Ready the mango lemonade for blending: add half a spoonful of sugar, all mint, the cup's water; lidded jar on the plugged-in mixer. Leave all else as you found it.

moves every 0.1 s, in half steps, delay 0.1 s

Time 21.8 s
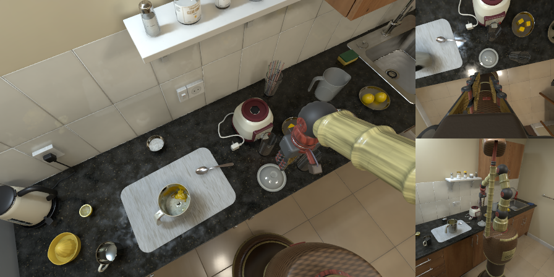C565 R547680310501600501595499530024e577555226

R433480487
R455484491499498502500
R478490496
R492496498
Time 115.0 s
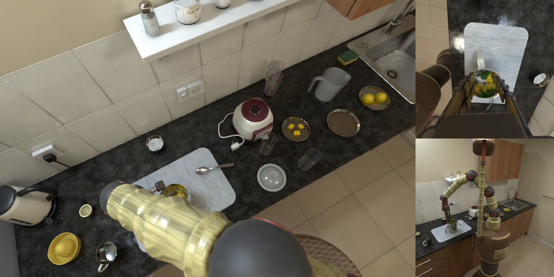C565 R437709278509599511439497579053e508572240

R421514439517484484540
R421512439516484486540
R421512439516482486535
R419512438516482486500
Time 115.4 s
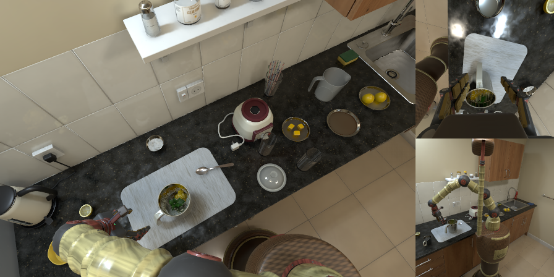C565 R419713265520595524429497571086e491583232

R419514438516482486500
R419514438516482486500
R421518439516484486500
R424528442515484487500
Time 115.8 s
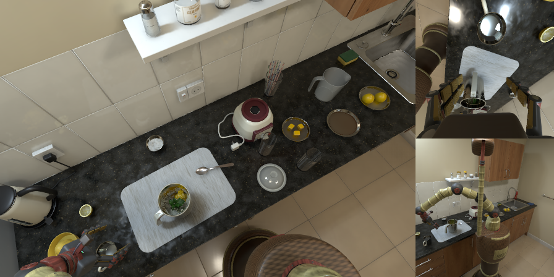C565 R400716251527588539420498560108e475599221

R431540446512486488500
R446554455508490493500
R464562469505494498500
R481552484
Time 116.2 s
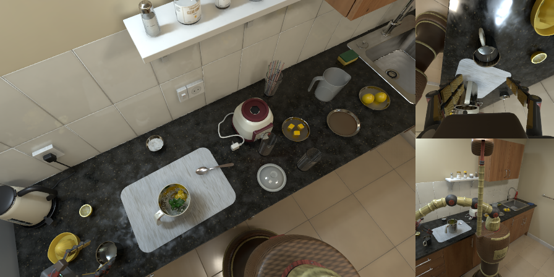C565 R385729240531582549415501553108e460626210

R491534491
R497514496
R504504497
hold
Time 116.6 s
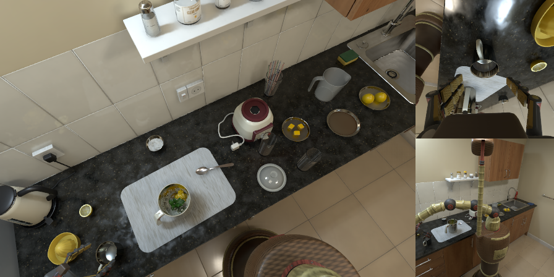C565 R383734239530582549415500553108e459631209

hold
R503496499
hold
R504494500
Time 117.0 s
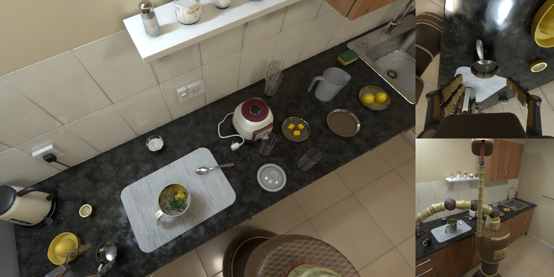C565 R383734239530582549415500553108e459631209

hold
hold
hold
hold
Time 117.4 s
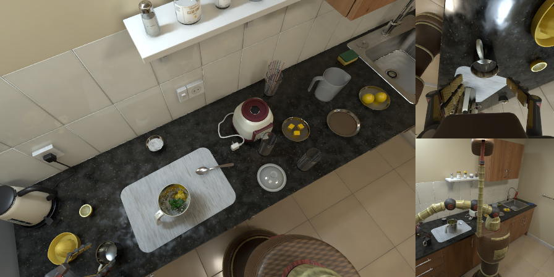C565 R383734239530582549415500553108e459631209

hold
hold
hold
hold
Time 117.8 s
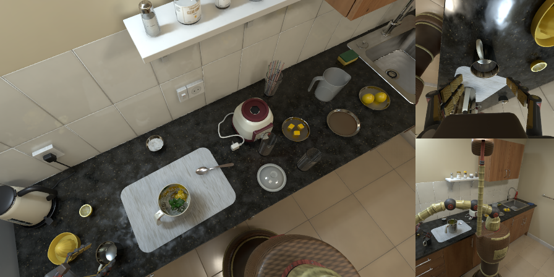C565 R383734239530582549415500553108e459631209

hold
hold
hold
hold
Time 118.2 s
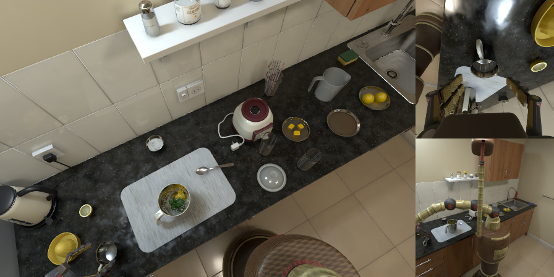C565 R383734239530582549415500553108e459631209

hold
hold
hold
hold
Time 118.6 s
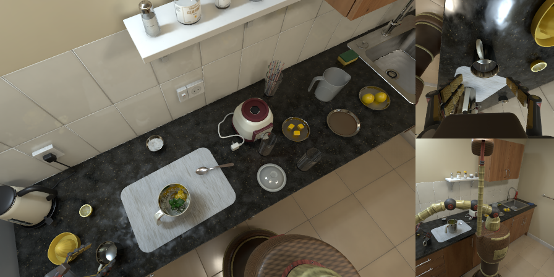C565 R383734239530582549415500553108e459631209

hold
hold
hold
hold
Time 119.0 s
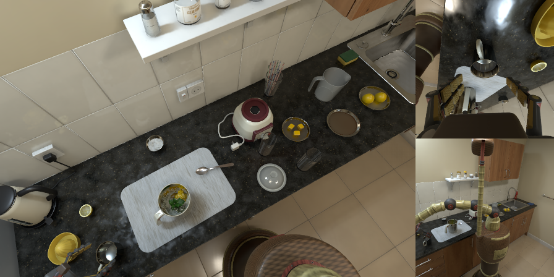C565 R383734239530582549415500553108e459631209

hold
hold
hold
R504508500
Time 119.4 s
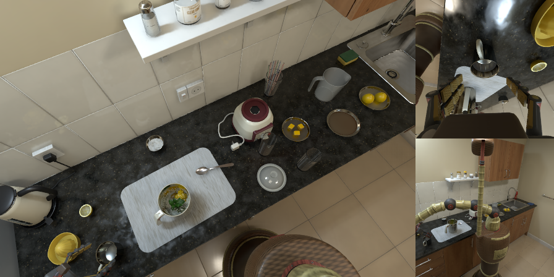C565 R383734239530582549415500553108e459631209

R504524500
R504540502
R503550504
R503552504
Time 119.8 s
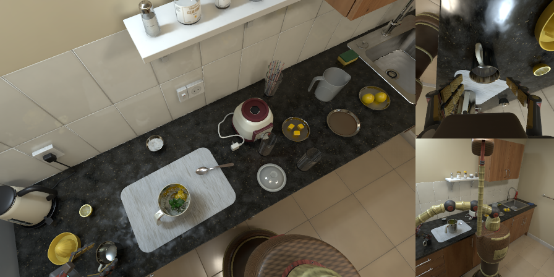C565 R383741239530582549415500553108e458635210

R504550502
R505540503
R507532504
R509524504
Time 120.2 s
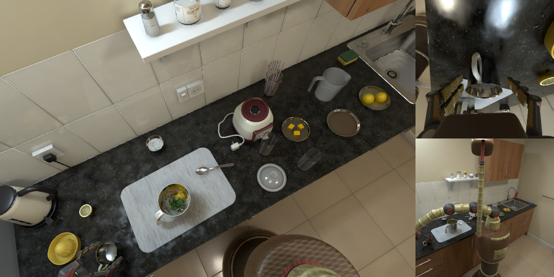C565 R383752240530582549415500553108e456643210

R509518504
R505508503
R504502500
hold
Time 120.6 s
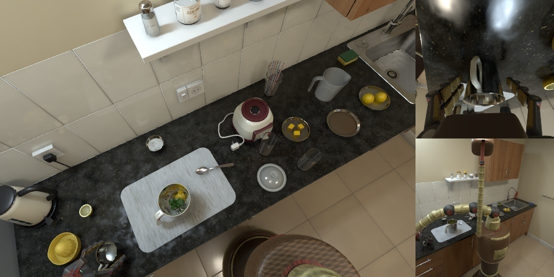C565 R384756241530582549415500553108e456646211

R505496498500500500460
R505496498500500500460
R504496500500500500460
hold
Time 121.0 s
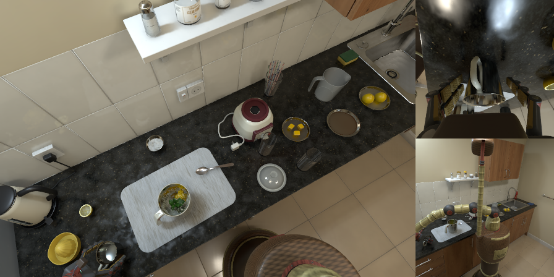C565 R384756241530582549415500553108e456646211

hold
R504494497500500500460
R504494497500500500460
R503496499500500500460
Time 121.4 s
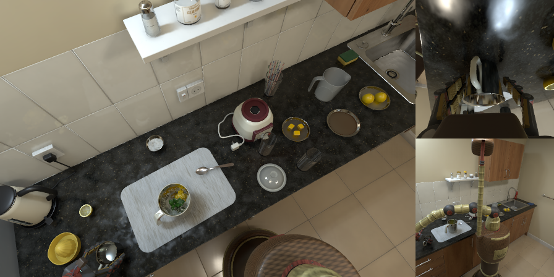C565 R384756241530582549415500553085e456647211

R504496500500500500460
R504496500500500500490
R504496500500500500490
R505496498500500500490
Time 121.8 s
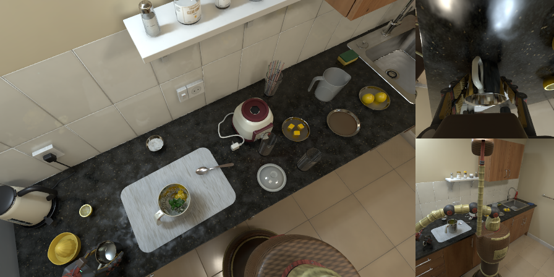C565 R384756241530582549415500553079e456647211

hold
hold
hold
hold
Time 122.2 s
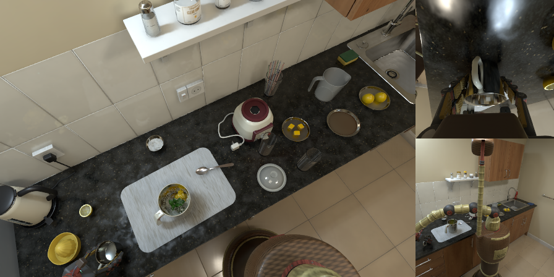C565 R384756241530582549415500553079e456646211

hold
hold
hold
hold
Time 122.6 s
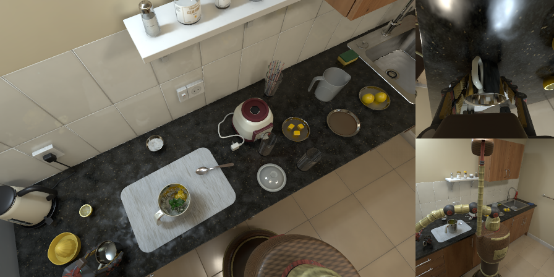C565 R384756241530582549415500553079e456646211

R504488500
R504476500
R503458499
R502444496
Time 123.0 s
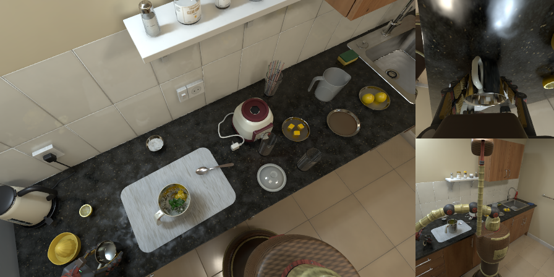C565 R384753241531582549415500553079e456645211

R502428496
R504418497
R505410498
R508408502
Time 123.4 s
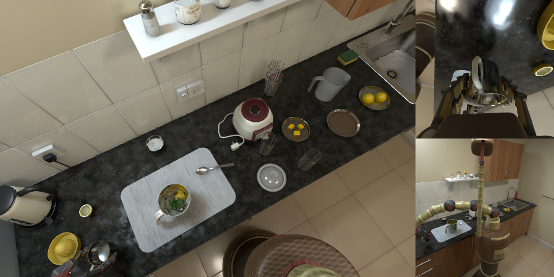C565 R384739241530582549415500552079e458635211

R513408504
R524412510
R537418516
R550426525500502500500
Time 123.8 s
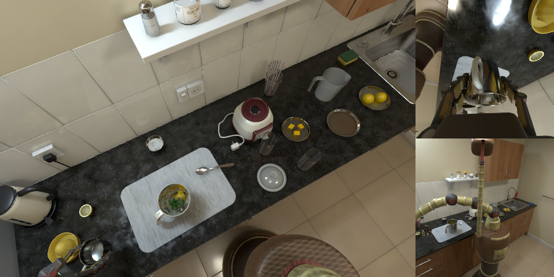C565 R388718244530582549415500552079e465615212

R562440533500504500500
R569456536501504498500
R575474537501504498500
R577484538501506498500
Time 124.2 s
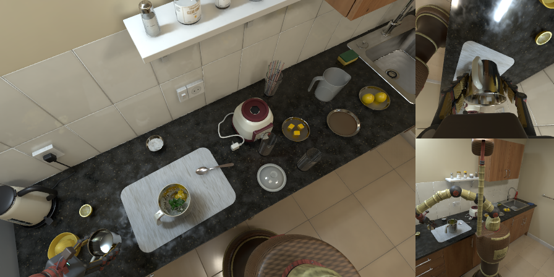C565 R401710251531582548416500554079e472603215

R579490539
R580494542500504500500
R580496542500504500500
R579496539501504498500
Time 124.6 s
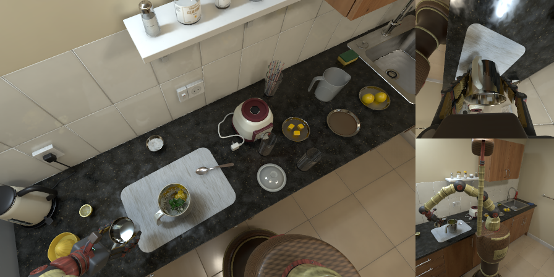C565 R417709260532582547418500557079e481592220

R573496536501504498500
R568496534
R559496529500504500500
R548494524
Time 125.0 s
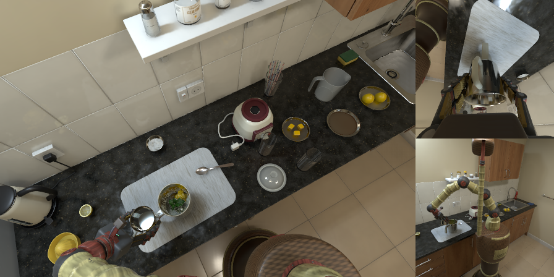C565 R433709269533582546419500558079e489584225

R535494515
R525494508
R513494502
hold
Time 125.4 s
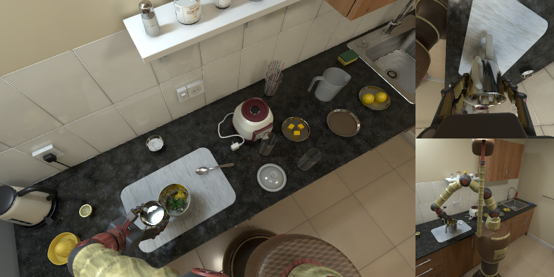C565 R439709272534582546420500559079e494581227

Re482504505
hold
hold
R504494500
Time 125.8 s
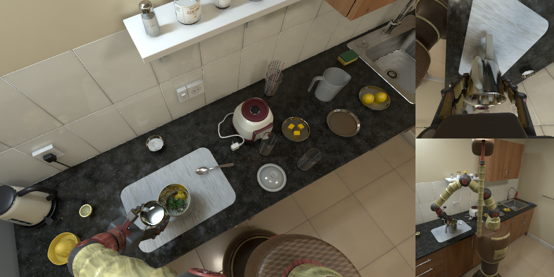C565 R439709272534582546420500559079e493581227

hold
hold
hold
hold
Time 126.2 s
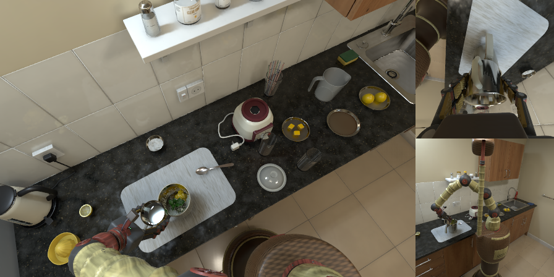C565 R439709273534582546420500559079e493581227

hold
hold
hold
hold
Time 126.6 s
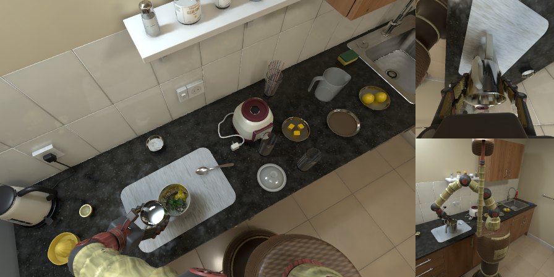C565 R439709272534582546420500559079e493581227

hold
hold
hold
hold
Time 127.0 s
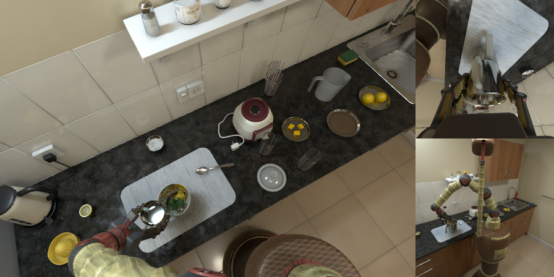C565 R439709272534582546420500559079e493581227

hold
hold
hold
hold
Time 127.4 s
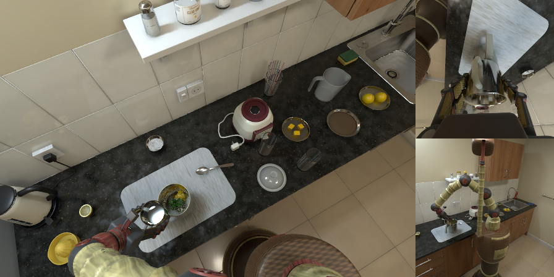C565 R439709272534582546420500559079e493581227

hold
hold
hold
hold
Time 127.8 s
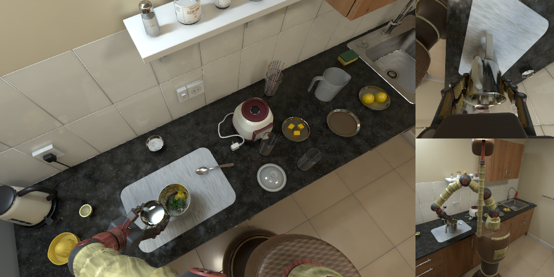C565 R439709272534582546420500559079e493581227

hold
hold
R502496496496500503500
R500498496489500508500
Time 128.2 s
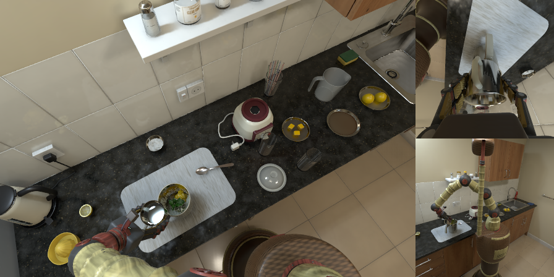C565 R439710272533583545419500559079e494581227

R500498496482502513500
R500500496475502519500
R498498495473500522500
R501498494471500522500
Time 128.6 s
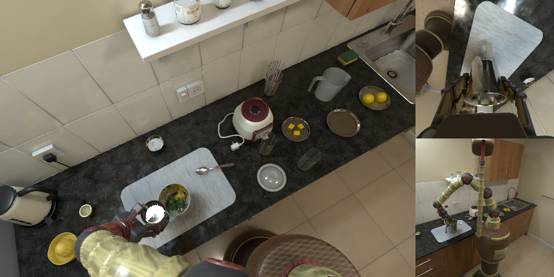C565 R439711272524591532420500560079e498577230

R498498495469500522500
R500500496469500522500
R499498497471500522500
R501498498474500521500
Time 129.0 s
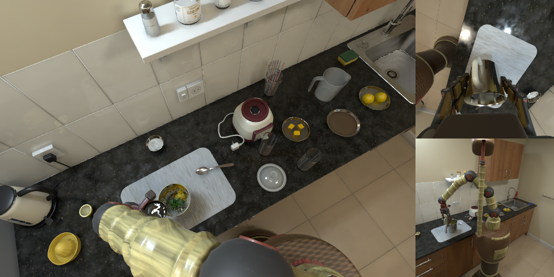C565 R438712271509599511420500560079e506573236

R501496498478500518500
R505496498479500514500
R503496499482500513500
R503496499482500513500
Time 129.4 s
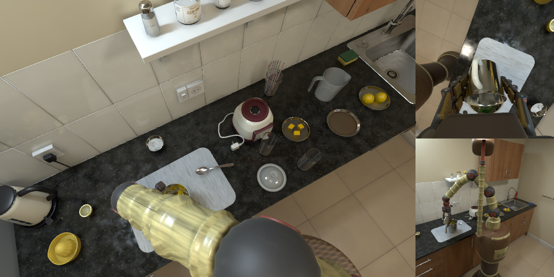C565 R438712271494600493420500560079e511571242

R504496500482500513500
R504496500482500513500
R504498500485500513500
R506498501485500513500
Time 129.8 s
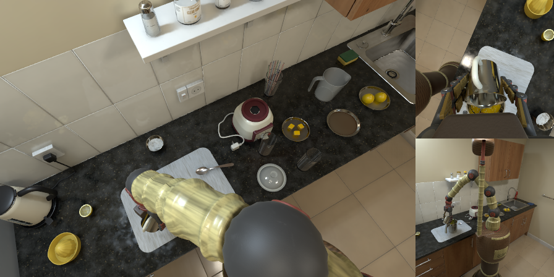C565 R438712272486597481420500560079e513571245

R506498501482500513500
R506496501482500513500
R505496503482500513500
R505496503483500512500
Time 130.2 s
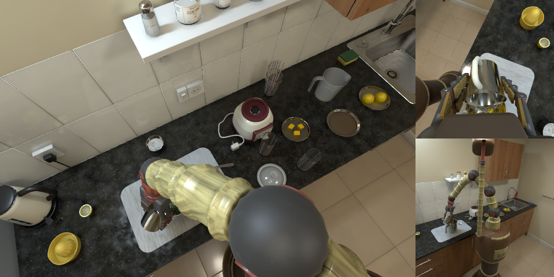C565 R439713272477592469420500560079e515573250

R505496503485500513500
R505492503485500513500
R507492504485500513500
R509494504485500513500
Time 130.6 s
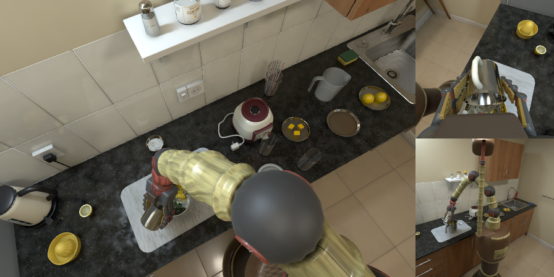C565 R439712273468584457420500560079e517576257

R509496504485500513500
R506496505485500513500
R507496504483500512500
R507496504484500510500
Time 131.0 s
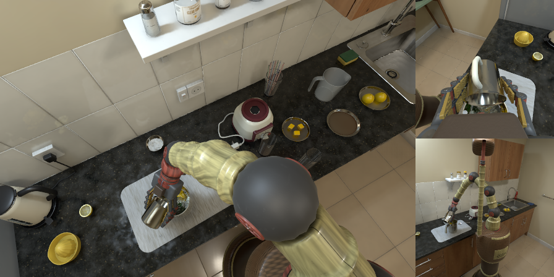C565 R440712275461576448420500560078e517579261

R507496504486500511500
R509496504485500513500
R509496504485500513500
R510496507485500513500
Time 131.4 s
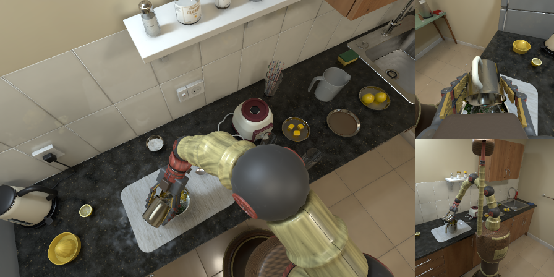C565 R441712276455566440420500560078e517584268

R508496506483500512500
R510496507482500513500
R510494507482500513500
R509492509482500513500
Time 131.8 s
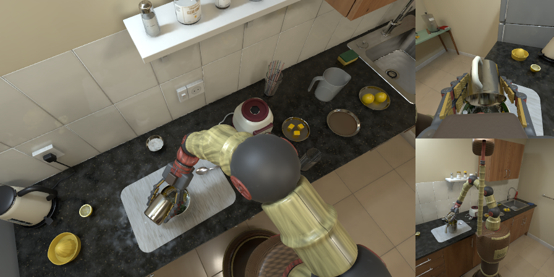C565 R443712278450553432420500559078e517590275

R510492507482500513500
R512494508482502513500
R511494510484502514500
R512494508484500514500
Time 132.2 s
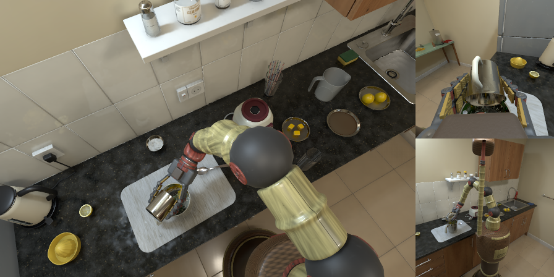C565 R444712280445539426420500560078e517597282

R510496507485500513500
R508496506487500509500
R506496501493500505500
hold
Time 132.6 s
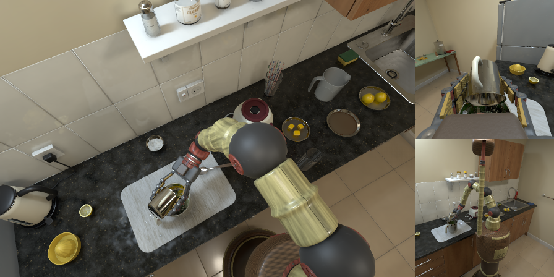C565 R446711282442526423420500560078e518604288

hold
hold
R503496499
hold
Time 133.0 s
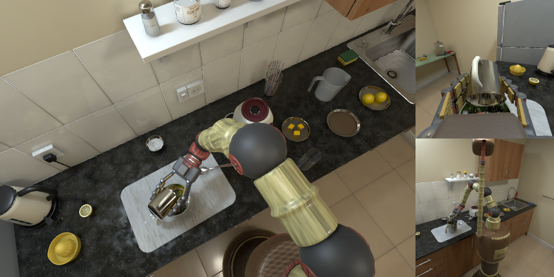C565 R446711282442526423420500560078e518604288

hold
hold
hold
hold
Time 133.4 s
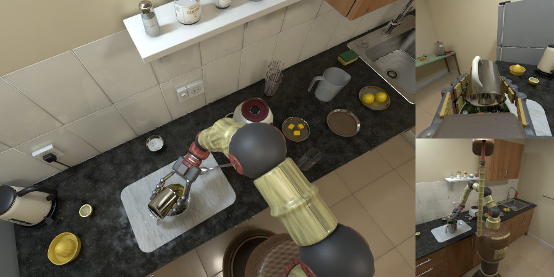C565 R446711282442526423420500560078e518604288

hold
R502496496
hold
hold
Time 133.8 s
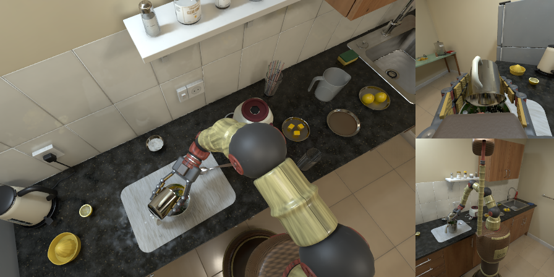C565 R446711282442526423420500560078e517604288

R504496497
hold
hold
hold
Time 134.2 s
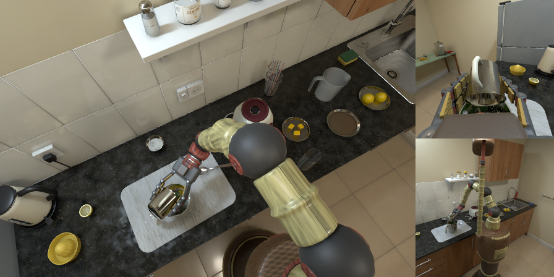C565 R446711282442526423420500560078e517604288

hold
hold
hold
hold
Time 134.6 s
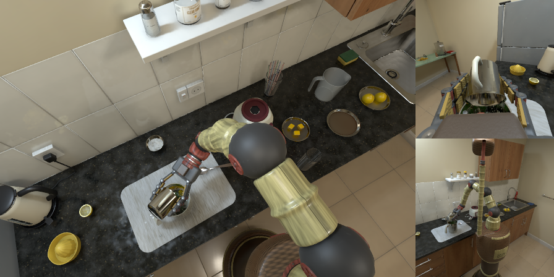C565 R446711282442526423420500560078e517604288

hold
hold
hold
hold
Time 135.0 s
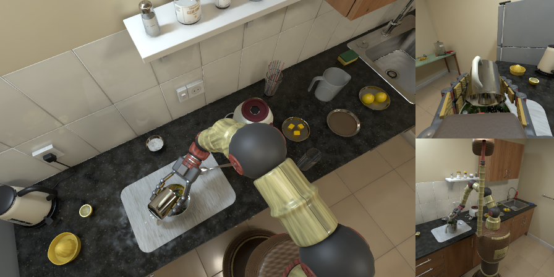C565 R446711282442526423420500560078e517604288

hold
hold
hold
R501492494504500496500
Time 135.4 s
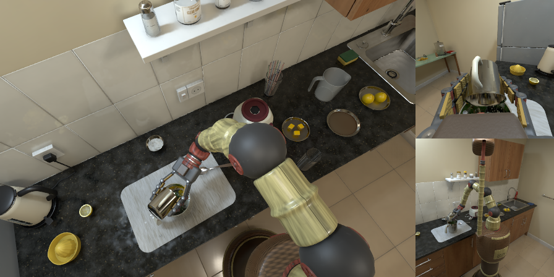C565 R446711282442526423420500560078e517604288

R496488489511500492500
R493484483520500487500
R490480479524500483500
R487476476528500480500
